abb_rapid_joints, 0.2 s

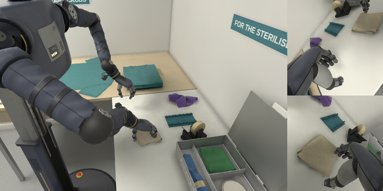R joints 59 17 -118 90 8 -49 92, 442 22 900, 3 1 -100, 88 48 3, 77, tips 15 1 125, 21 93 126, 4 93 126, -13 93 121, -28 95 107. L joints 15 76 -78 122 -14 -41 90, 317 300 951, 1 0 -100, -99 15 -1, 41, tips 16 -19 124, 21 -75 125, 3 -75 125, -13 -76 121, -27 -78 109. Torso joints 938. Base. Camera 496 -663 1611, -6 83 -56, 100 6 -1
T_ROB_R: MoveAbsJ [59.2,16.5,-117.5,89.8,7.5,-48.9,91.8], vmax, fine, tool0;
T_ROB_R: g_MoveTo 77.4;
T_ROB_R: Set_thumb [15.3,0.9,124.6];
T_ROB_R: Set_index [20.7,93.3,125.7];
T_ROB_R: Set_middle [4.1,93.2,125.8];
T_ROB_R: Set_ring [-12.7,93.4,121.4];
T_ROB_R: Set_little [-27.5,94.7,107.0];
T_ROB_L: MoveAbsJ [15.4,76.2,-77.7,122.5,-14.2,-40.9,90.0], vmax, fine, tool0;
T_ROB_L: g_MoveTo 41.3;
T_ROB_L: Set_thumb [15.5,-18.6,124.3];
T_ROB_L: Set_index [20.9,-74.9,125.2];
T_ROB_L: Set_middle [3.5,-74.9,125.3];
T_ROB_L: Set_ring [-13.0,-76.1,121.2];
T_ROB_L: Set_little [-27.3,-77.9,108.8];
Set_torso [937.7];
Set_base [0.0,0.0,0.0];

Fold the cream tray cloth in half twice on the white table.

T_ROB_R: MoveAbsJ [59.8,15.5,-117.3,87.4,9.8,-49.5,93.1], vmax, fine, tool0;
T_ROB_R: g_MoveTo 77.7;
T_ROB_R: Set_thumb [15.4,0.6,124.5];
T_ROB_R: Set_index [20.7,93.0,125.7];
T_ROB_R: Set_middle [4.2,93.4,125.8];
T_ROB_R: Set_ring [-12.7,93.6,121.4];
T_ROB_R: Set_little [-27.5,94.1,107.1];
T_ROB_L: MoveAbsJ [15.4,76.2,-77.6,122.6,-14.2,-40.9,90.0], vmax, fine, tool0;
T_ROB_L: g_MoveTo 41.5;
T_ROB_L: Set_thumb [15.8,-18.0,124.5];
T_ROB_L: Set_index [20.9,-75.1,125.6];
T_ROB_L: Set_middle [3.4,-74.8,125.3];
T_ROB_L: Set_little [-27.2,-78.0,108.8];
Set_base [0.1,0.0,0.0];
